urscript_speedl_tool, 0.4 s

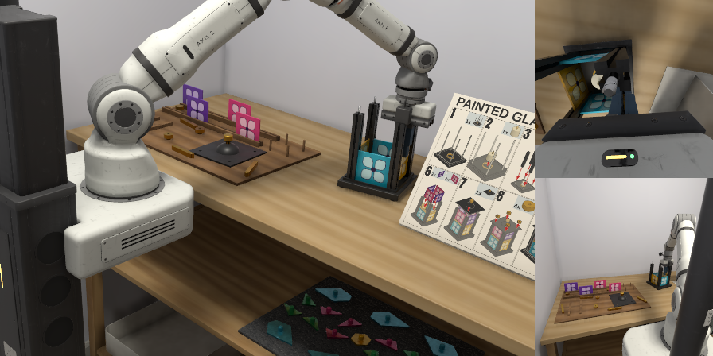R 342 524 1432, 0 100 0, 87 0 -49, 3. Base. Camera 626, 2 39 92, 100 -6 0

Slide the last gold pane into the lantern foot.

speedl(in_tool([-0.002, -0.001, 0.017, 0.00, 0.00, 0.00]), a=5)
rq_move(214)
set_base([0.000, 0.000, 0.000])
